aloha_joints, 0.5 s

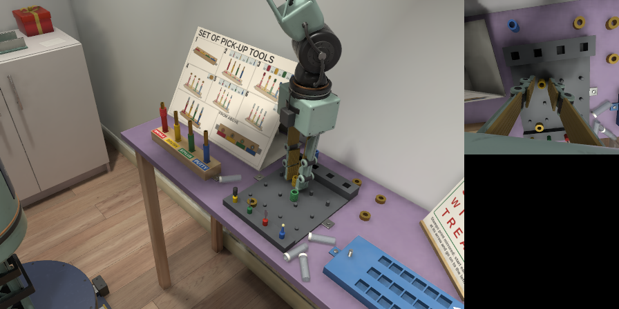R joints 39 52 93 0 35 -24, 689 -531 30, 0 0 -100, -26 -97 0, 34. Torso joints 146. Camera 74 -961 637, 54 59 -59, 74 -67 1
[0.679, 0.914, 1.623, 0.001, 0.605, -0.416, 0.20, 0.146]

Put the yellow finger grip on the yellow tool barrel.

[0.679, 0.916, 1.624, 0.001, 0.601, -0.416, 0.00, 0.146]
